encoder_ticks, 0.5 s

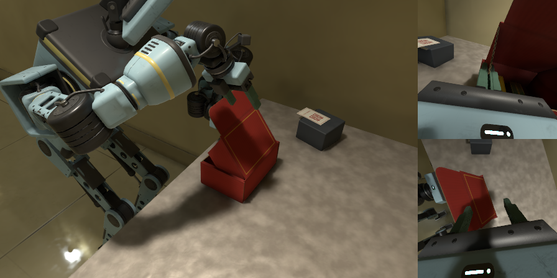R joints 144 25 -77 87 98 -81 -14, 588 -34 282, 32 40 -86, 94 -23 25, 70. L joints 110 36 -99 131 -18 -92 97, 561 103 110, 100 -8 -5, -7 -100 2, 2. Torso joints 266. Base. Camera 873 -723 727, -39 69 -61, 87 49 0
3682,2335,1171,3043,3164,1127,1893,70,3304,2460,919,3537,1843,1002,3151,2,266,0,0,2048

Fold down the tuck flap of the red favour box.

3653,2221,1166,2954,3175,1134,1805,80,3304,2458,922,3534,1856,997,3149,0,265,0,0,2048
